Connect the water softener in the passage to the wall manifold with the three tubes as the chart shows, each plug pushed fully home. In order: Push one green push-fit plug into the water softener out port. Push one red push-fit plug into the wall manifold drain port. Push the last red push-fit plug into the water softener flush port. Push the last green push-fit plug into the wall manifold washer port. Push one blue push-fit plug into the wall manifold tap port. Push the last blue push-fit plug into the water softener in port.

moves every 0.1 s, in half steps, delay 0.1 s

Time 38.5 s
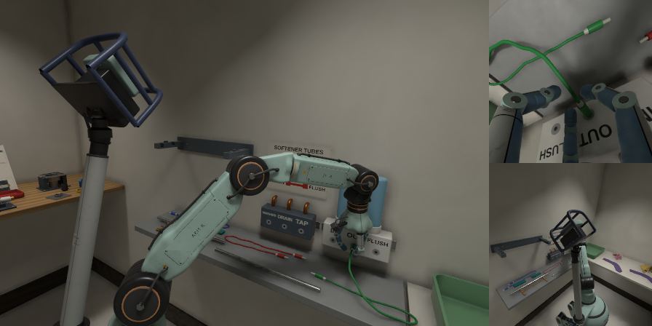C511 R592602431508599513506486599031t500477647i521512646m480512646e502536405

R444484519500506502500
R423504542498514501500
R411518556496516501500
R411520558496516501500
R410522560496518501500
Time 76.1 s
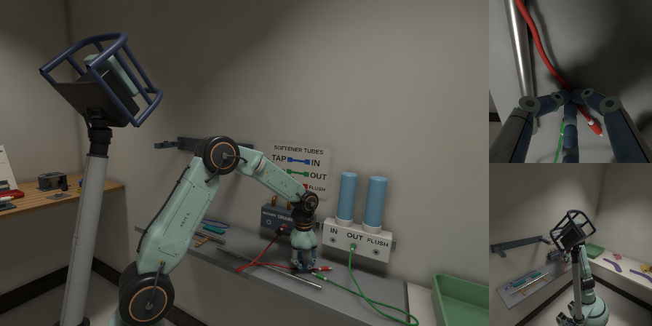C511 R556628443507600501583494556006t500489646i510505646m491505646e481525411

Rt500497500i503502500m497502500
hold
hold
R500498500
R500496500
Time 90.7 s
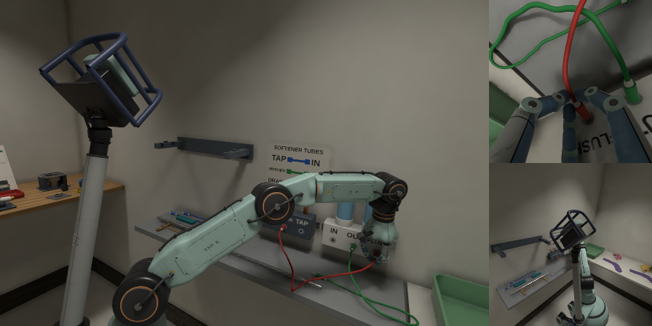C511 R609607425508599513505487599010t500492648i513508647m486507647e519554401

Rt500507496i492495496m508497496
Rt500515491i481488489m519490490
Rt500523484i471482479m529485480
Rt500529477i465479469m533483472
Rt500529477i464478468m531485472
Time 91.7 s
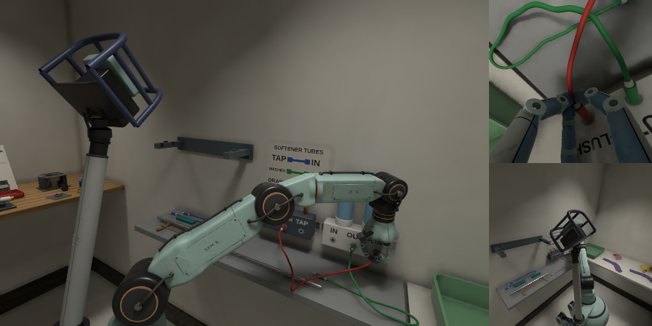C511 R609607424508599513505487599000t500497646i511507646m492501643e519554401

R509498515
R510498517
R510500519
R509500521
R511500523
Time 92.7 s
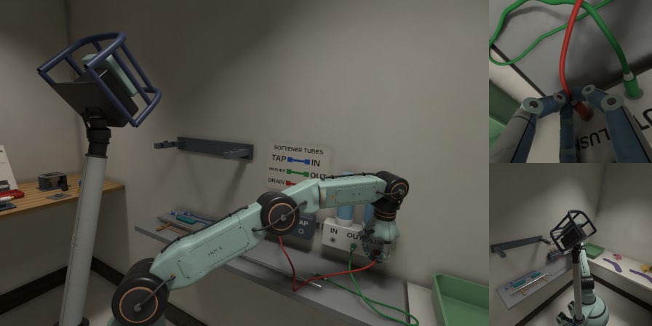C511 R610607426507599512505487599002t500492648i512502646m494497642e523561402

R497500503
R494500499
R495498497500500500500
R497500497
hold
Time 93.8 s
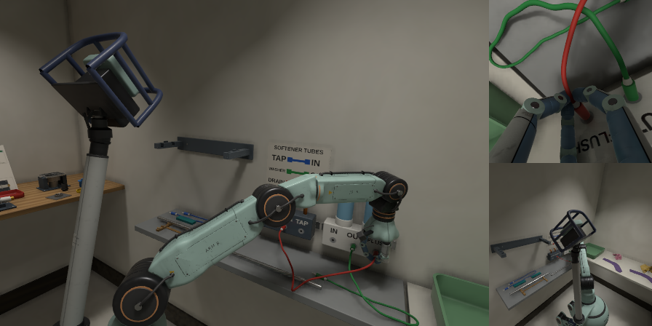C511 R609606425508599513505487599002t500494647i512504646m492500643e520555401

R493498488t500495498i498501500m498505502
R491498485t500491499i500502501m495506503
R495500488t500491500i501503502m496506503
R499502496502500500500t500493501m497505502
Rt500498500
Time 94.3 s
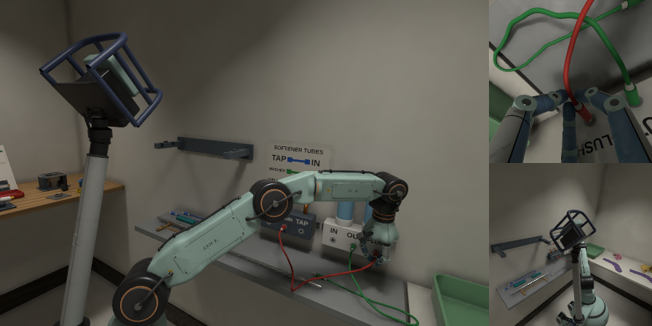C511 R608606423508599513505487599011t500487646i512508647m488505646e518552400

R501502502t500501500m500501500
Rt500505500i494496499m505498500
hold
Rt500505500i493496499m505498500
Rt500505500i493496499m506498500
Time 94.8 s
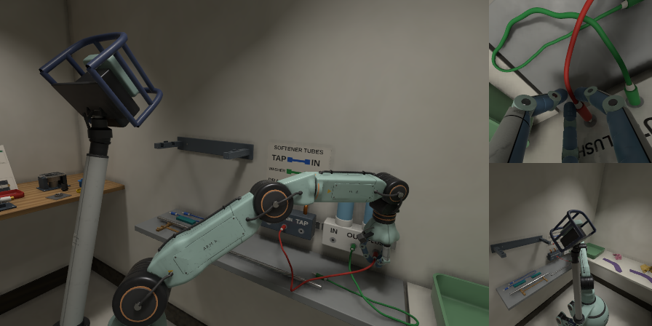C511 R608607423508599514505486599010t500488647i512507648m489505647e518552400

Rt500505500i492496498m506498499
Rt500506500i496498498m508497499
Rt500504499m509497498
Rt500502498m509497498
Rt500509495i486492493m511496493
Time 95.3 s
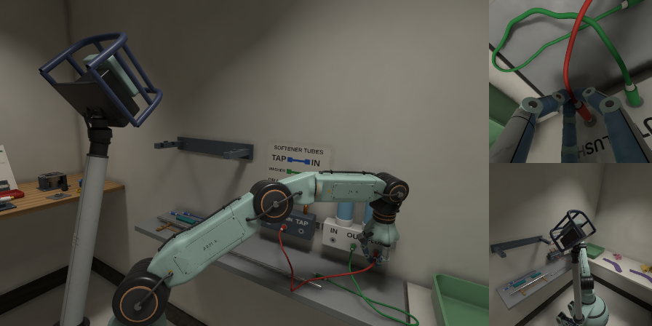C511 R608607423508599514505486599005t500491648i512507649m492503649e518552400

Rt500517491i476487486m520491486
Rt500519490i474486484m522490484
hold
Rt500519488i473483480m525489481
Rt500516491i477485484m521490485
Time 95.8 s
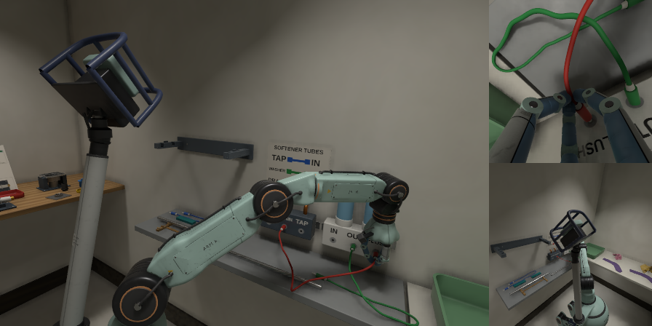C511 R608607423508599514505486599000t500493647i510507648m494501647e518552400

hold
hold
hold
R501498504
R504496509
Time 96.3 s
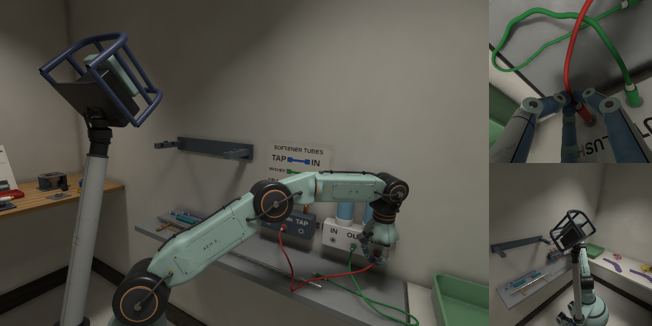C511 R608607423508599514505486599001t500493647i510507648m493501648e518552400

R507496512t500518489i475485482m523489483
R508498517500500498500t500521487i471483478m527487479
R509500521t500524484i468481474m530486475
R513500522t500527482i465480470m533485471
R514502524t500530479i462479466m536484467
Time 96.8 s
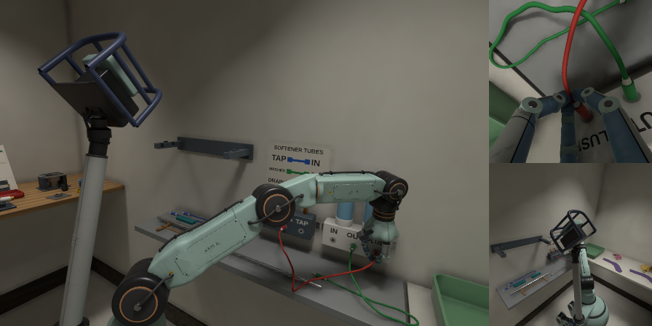C511 R609606425508599513505486599001t500492647i510504648m493499647e520555401

R512502524t500532476i460479461m538483462
R511498521i460479462m538483463
R511500523
R511500521
R510500519
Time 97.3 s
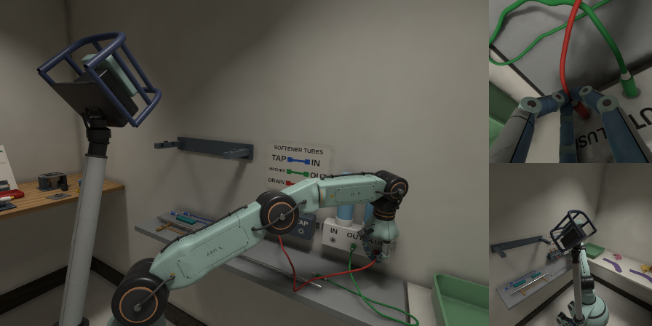C511 R610606427507599513505487599002t500491648i511501648m494497646e523560402

R502500507
R495500497t500535475
R492500490
R491498485
R493498488
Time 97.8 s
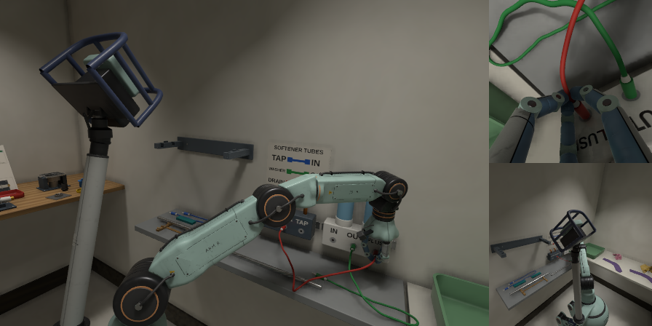C511 R609606426508599514505486599001t500491647i511501647m494498646e520555401

hold
hold
hold
R499500496t500528479i462482467m533484468
Rt500512490i479492484m517494485
Rt500492498i500504497m494507498
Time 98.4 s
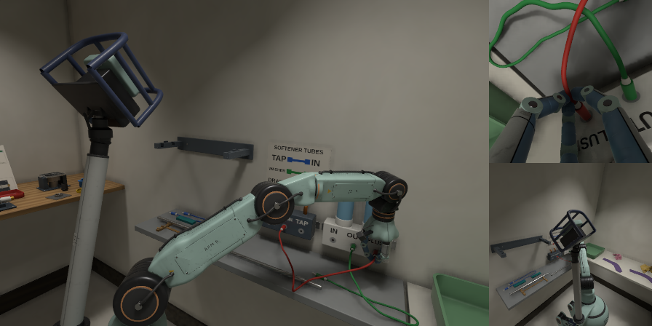C511 R609606425509599514505486599000t500493647i511502647m494500647e519554401

Rt500484500i509509499m486512500
R498498493t500482501i510509500m485513501
R496496493t500487502i511507501m486512502
R496496493t500496501i505503501m495504501
R496492493t500501501i501500501m500500501
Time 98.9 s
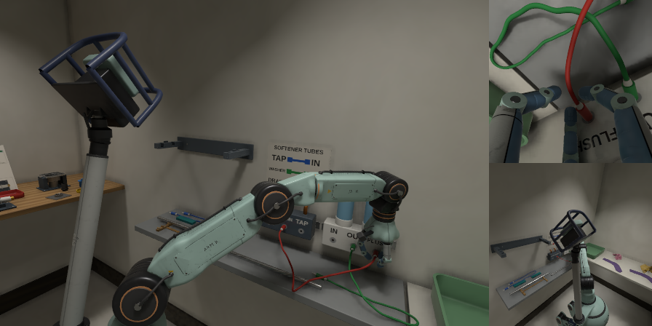C511 R608606424508599514505486599031t500476646i520512646m480512646e518553401

R492484490t500502500i499499500m502498500
R490478489
R486474490500494502500i499499500
R479476493500488502500
R472482497500478502500
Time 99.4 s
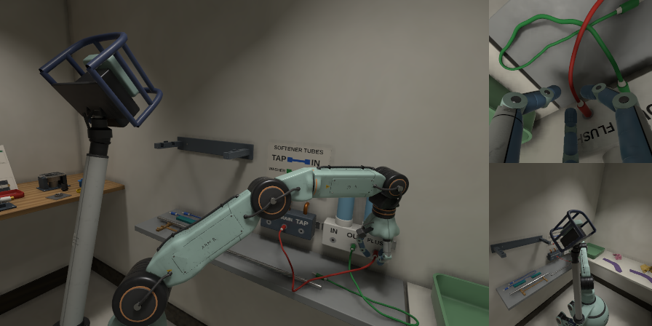C511 R606601422508599514503486599031t500477647i521512646m480512647e516550400

R468488502499470504500
R465494508497464503500
R465502510497464503500
R464502511499464504500
R465504514499464504500
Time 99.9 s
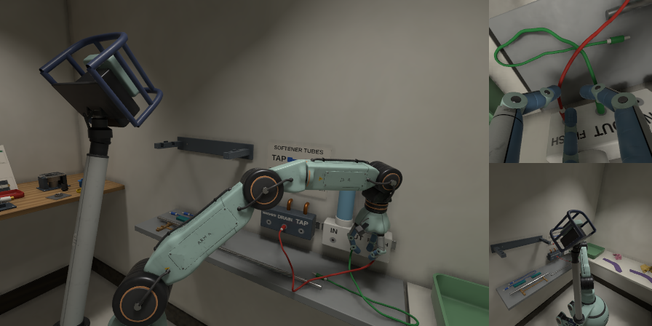C511 R597599422502599514477487596031t500477647i520511647m480512647e511543400

R465506514497464503500
R464504513497464503500
R464504511497466503500
R466506512497466503500
R468510512497466503500
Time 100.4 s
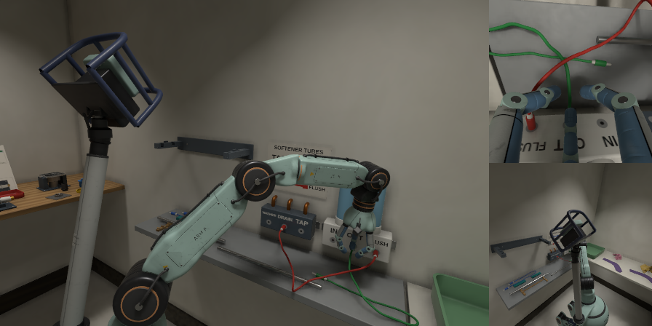C511 R587600426495599511446488583031t500477647i520511647m480512647e505539403

R468514511497464503500
R471520509495464503500
R475526508495464503500
R482530508498464501500
R486534505498464501500
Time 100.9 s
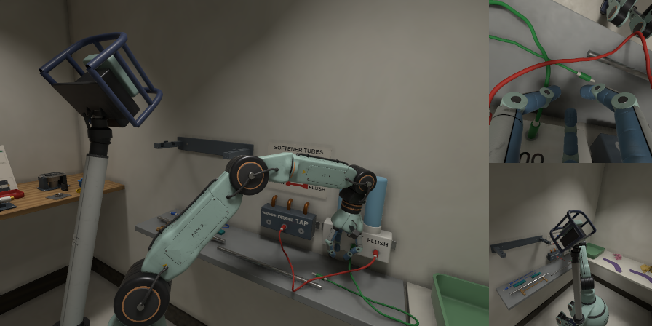C511 R579605428489599505422488561031t500477647i520511647m480512647e502536406

R491536502496464501500
R498538501496466501500
R498536501496468501500
R498536501496470499500
R498538500498480500500
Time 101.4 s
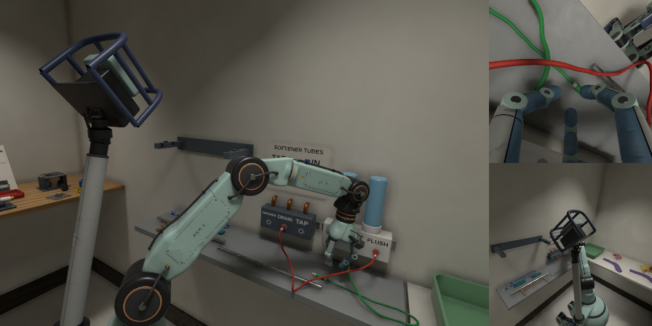C511 R577614429488599498406489533031t500477647i520511647m480512647e502538408

R498538500500490500500
R498534500
R498528500
R498516500
hold
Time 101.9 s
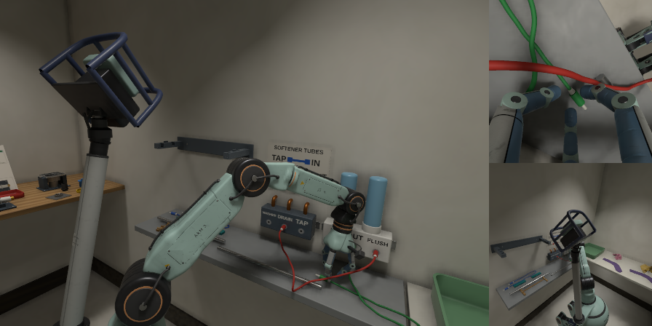C511 R576623429489599496403490523031t500477647i520511647m480512647e503539409

hold
R505502495506498500500
R511504488513496497500
R515504481516498494500
R513504481518498492500
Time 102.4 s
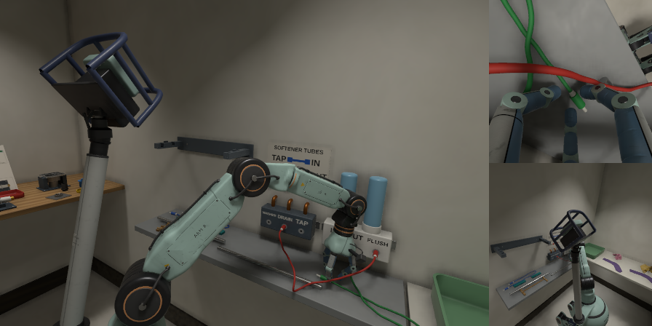C511 R577625428490599501403490521031t500477647i520511647m480512647e503538408

R506508491514498495500
R499514504509498498500
R495518511
R496516509
R497514505
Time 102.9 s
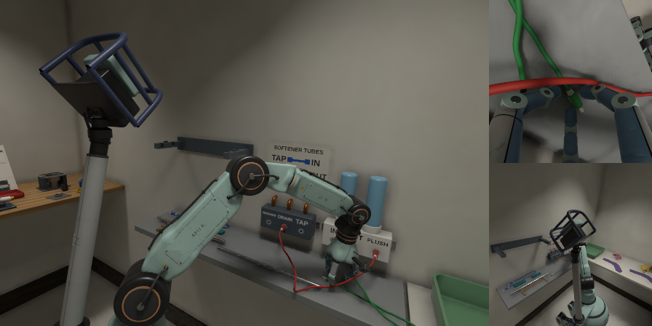C511 R579627427494599511402492519031t500477647i520511647m480512647e502537405

R497514503
R500510502
R500508502
hold
Rt500499500i500501500
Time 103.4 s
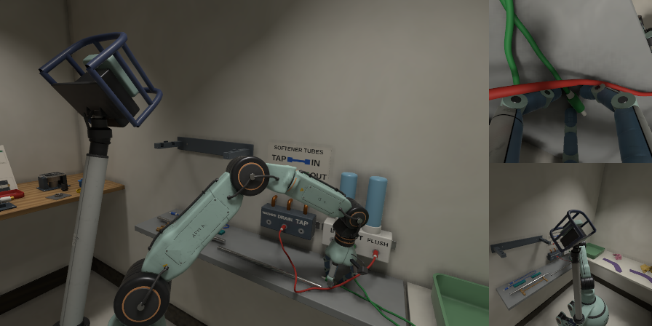C511 R578629428494599511402492519030t500478646i520511647m480512647e502537406

hold
hold
hold
R503496495t500499501
R507484489
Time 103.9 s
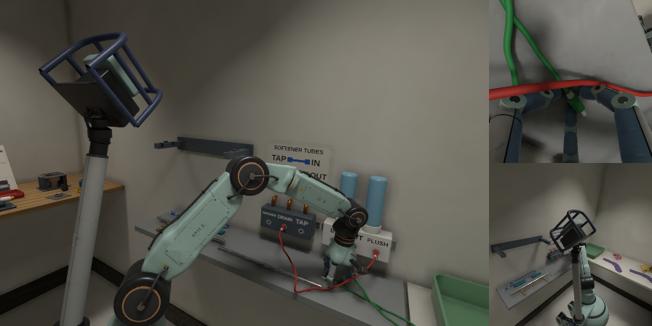C511 R578629428494599511402492519030t500477646i520511646m480512647e502537406

R508478485
R505480487
R504488493
R502496499i500499500
hold
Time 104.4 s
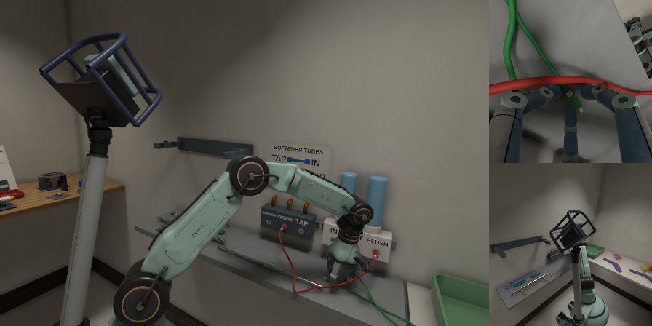C511 R579625425494599511402492519031t500476647i520512647m480512647e502536404

Rt500501500
hold
R505498495500502498500
R511498488501504494500
R514496485502506492500
R516496486502508492500
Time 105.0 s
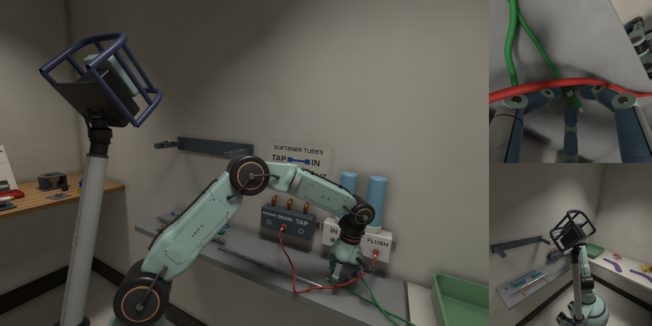C511 R581625423496599512402494521030t500478647i520512646m480512647e502536404

R510502494503506495500t500499500
R503510503503504497500
R498514510
R497516512
R498516508
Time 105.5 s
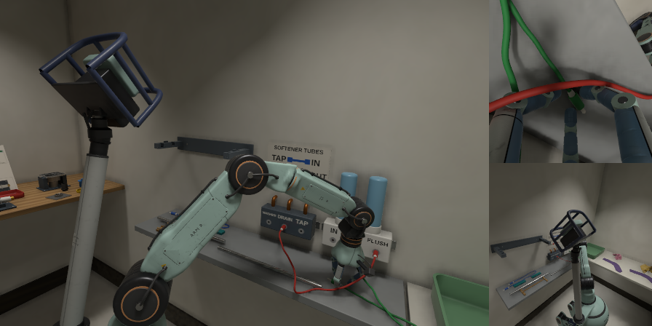C511 R583627423501599514403497525030t500477647i520511646m480512647e502535403

R500512502
R500510500
hold
R500504500
hold
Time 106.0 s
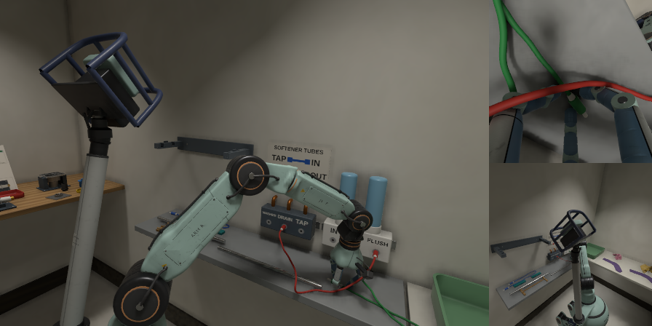C511 R583629424501599514403497525030t500477647i520511646m480512647e502536404

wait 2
R500502500i501501501
R500504500t500505500i496498500m504497500
hold
Rt500505500i496498500m504497500
Rt500505500i496498500m505498500
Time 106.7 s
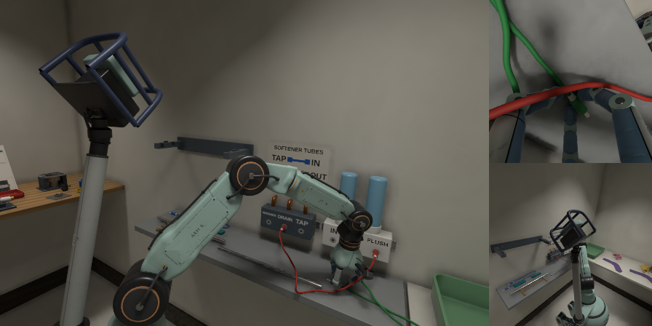C511 R582629424501599514403497525023t500481647i516510646m483510647e502536404

Rt500505500i497498500m505498500
Rt500505500i499499500m502499500
Rt500505499i501500500m500500499
Rt500506499
Rt500505500
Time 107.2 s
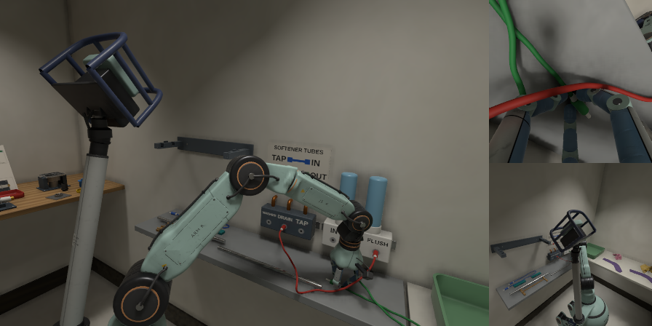C511 R583629424501599514403497525015t500488647i515509646m485508647e502536404

Rt500504500
Rt500504500
Rt500505500
Rt500505500
Rt500505500
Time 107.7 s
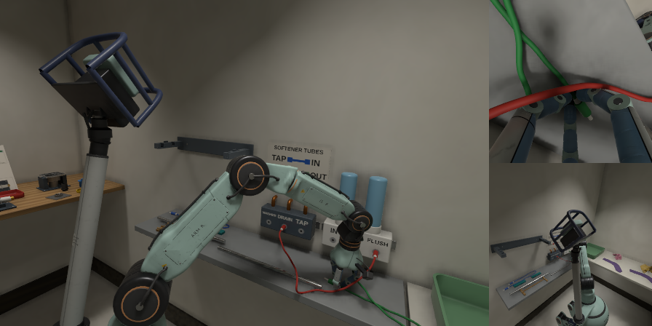C511 R583629424501599514403497525012t500494647i515509646m484508646e502536404

Rt500502499i500499500m501500500
Rt500506496i493495497m508496497
Rt500511493i487492493m514493493
Rt500513492i484490491m516491491
Rt500509495i490493495m507496496
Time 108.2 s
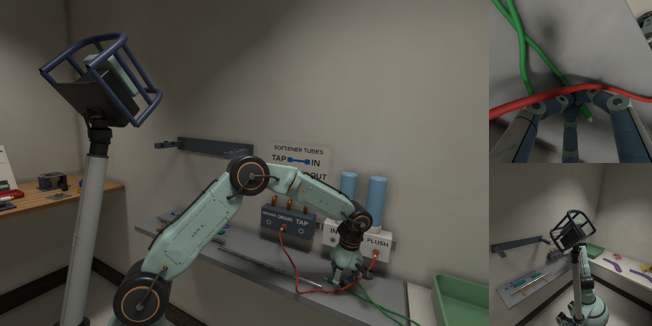C511 R583630424501599514403497525004t500497646i513509645m491505644e502536404

Rt500505498i495495498m501500500
Rt500505497
hold
Rt500506497i494495497m502499499
hold
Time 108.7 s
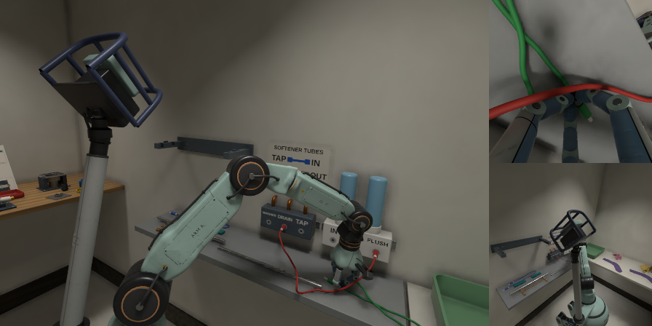C511 R583630424501599514403497525004t500497646i513509646m491505644e502536404

hold
hold
R499494504498502501500t500509494i489492494m507497496
R496488509495506503500t500514491i484489490m512493492
R491480512495510505500t500516490i482488489m514492491
R488470515493514504500t500518488i479486486m517491489
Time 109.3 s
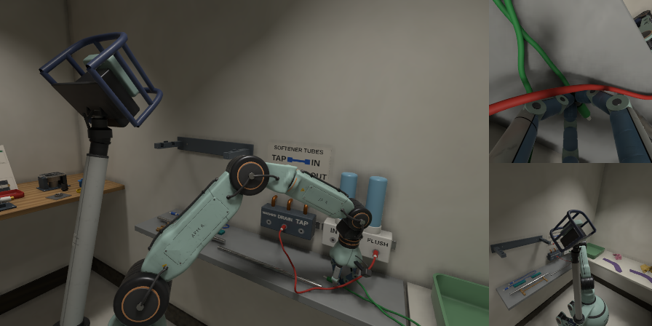C511 R582628425500599513404496528003t500497646i512509645m492505643e502536404

R482458522492520506500t500521486i476484483m519489486
R474448528492526508500t500524483i473483479m522487482
R467442531492532506500t500526480i470481475m525486479
R462440529495534505500t500529478i468480472m527484476
R459440531497534503500
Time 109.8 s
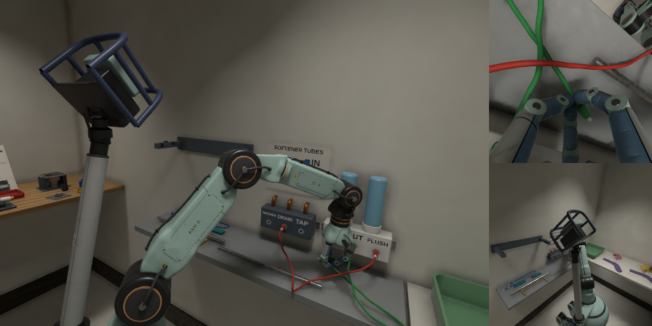C511 R575615431496600506414494551000t500498646i511508645m493504642e497533407

R460440529500536502500
R458442528500536500500
R458444528500534500500
R455448530502536500500
R456458528502536500500t500526480i470482475m525486479
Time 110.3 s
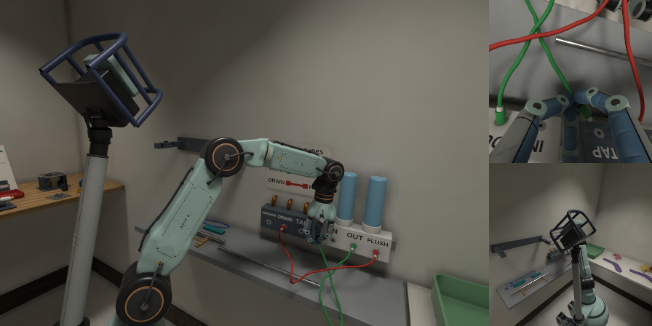C511 R563599439498600506436494576000t500498646i511508645m493504642e485526407

R454468527500534502500t500522485i475484482m520489485
R451476531500534502500t500525482i472483478m523487481
R449484530500536500500t500527479i469481474m526485478
R447488530500536500500t500528477i468480471m527484475
R449490528500534500500m527484476
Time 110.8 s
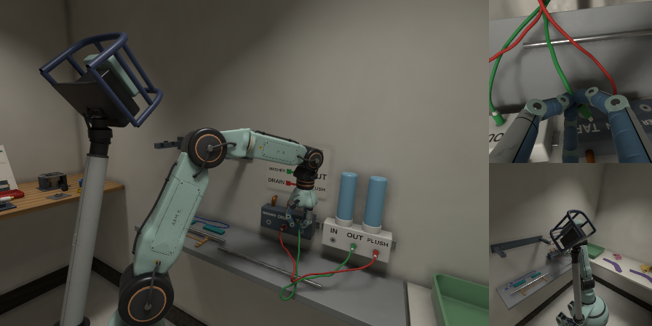C511 R550592447500600507465494593000t500498646i511507645m493504642e473520406

R449490530502536500500t500526480i470482475m525486479
R446492532502536500500t500521485i476485482m519489485
R442498535500536502500t500521486i476486483m518489486
R433510543500534502500t500518488i479487486m516491489
R426522549502530500500t500514492i485491491m510494494
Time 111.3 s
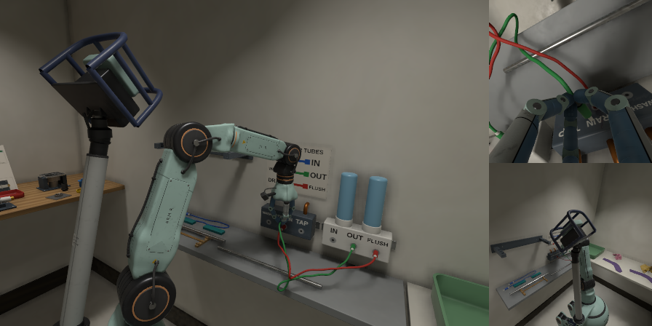C511 R535591456502600506497494600000t500498646i511507645m493504642e464517404

R426534553502526500500t500515490i483490489m512493492
R440542551500522502500t500519488i479488486m516491489
R463544540501514502500t500522485i475486482m519489485
R484542529502506500500t500524482i472484478m522487482
R497534518t500526480i469482475m525485479
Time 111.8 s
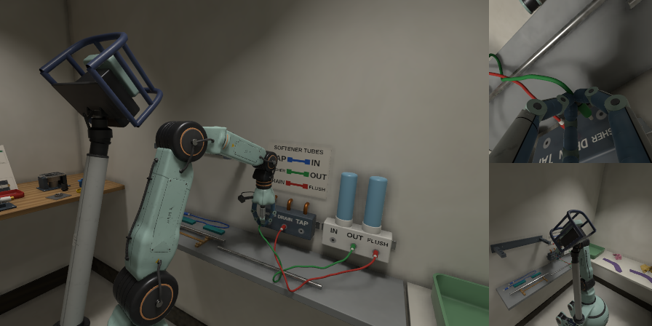C511 R520601468504600506516493598000t500498646i512507645m493504643e460516404

R503526511t500526481i470483476m524486480
R503514505500502502500t500520486i477486483m518489487
Rt500518488i479488486m515491489
R500498500502500500500t500521485i476486482m519489486
Rt500516490i482489489m513492492
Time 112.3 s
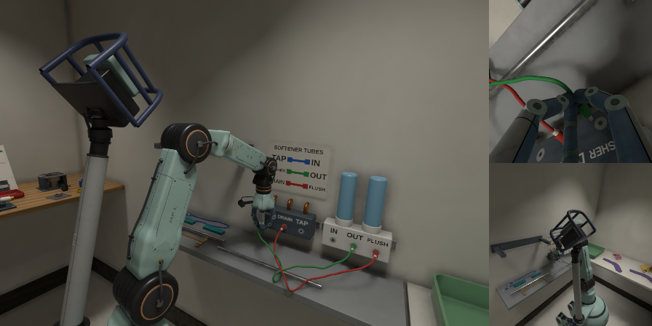C511 R521606470503600506518494598000t500498646i512507645m493504643e462517407

R500500500t500514492i484491491m510494494
hold
R503500505503492497500t500515491
R504500509506484493500i483491490m511493493
R504500509506484493500t500516490i481489488m513492492
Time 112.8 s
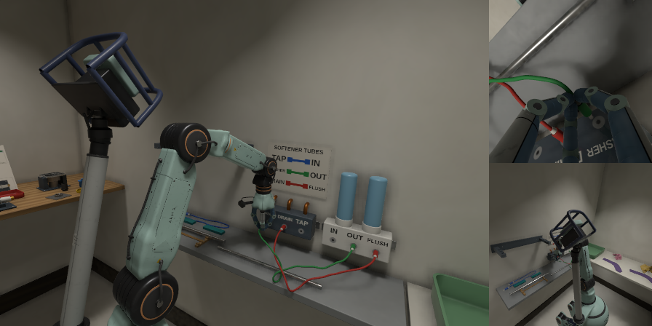C511 R521606471505600508513491599001t500497647i512507646m493505643e462517406

R502500507503488495500t500519487i478487485m516490488
R501500504503494497500t500522485i475485481m519488485
Rt500525482i472484478m522487482
Rt500524483i473484479m521487483
Rt500518488i480488486m515491490
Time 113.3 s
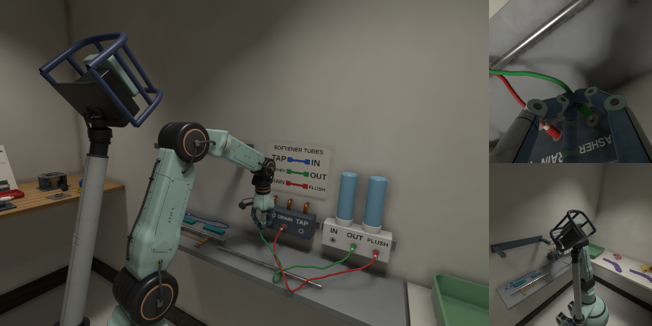C511 R522606473507599512506488599000t500498646i512507645m493504643e461516405

Rt500514491i484491490m511494493
hold
R501500502t500515491
R503502503m511493493
R503502505
